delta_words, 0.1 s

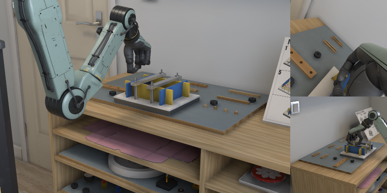R -37 381 1485, 2 100 5, 42 -5 91, 3, tips 22 39 129, 25 69 131, 8 54 78, -13 50 69. Base. Camera 495, 0 31 95, 100 0 0

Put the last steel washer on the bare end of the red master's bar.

R right 4 up 11 near 58 tipnear 1 close 3t500505498i501496498m500500501r500500500 B500500500
